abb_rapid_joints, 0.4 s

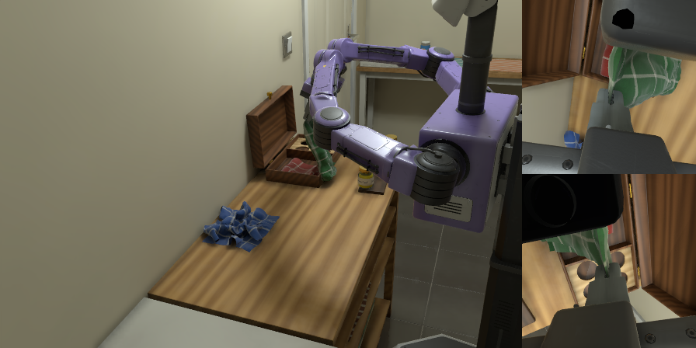R joints 110 54 86 95 -58 -96 -29, 593 -245 1045, 37 11 -92, 91 14 39, 3. L joints 99 -9 103 59 -74 -109 19, 576 -142 1047, 40 -11 -91, -91 -15 -39, 4. Torso joints 689. Base. Camera -166 1277 1642, 50 -74 -45, -85 -53 -7
T_ROB_R: MoveAbsJ [109.7,54.4,86.0,95.4,-57.9,-95.9,-28.9], vmax, fine, tool0;
T_ROB_R: g_MoveTo 2.9;
T_ROB_L: MoveAbsJ [98.7,-9.2,103.0,58.5,-73.6,-108.5,18.6], vmax, fine, tool0;
T_ROB_L: g_MoveTo 3.8;
Set_torso [689.1];
Set_base [0.0,0.0,0.0];

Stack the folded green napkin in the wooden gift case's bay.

T_ROB_R: MoveAbsJ [104.4,52.1,87.1,92.1,-67.2,-86.7,-33.2], vmax, fine, tool0;
T_ROB_R: g_MoveTo 0.0;
T_ROB_L: MoveAbsJ [95.4,-9.2,101.6,56.0,-83.6,-101.4,12.7], vmax, fine, tool0;
T_ROB_L: g_MoveTo 5.8;
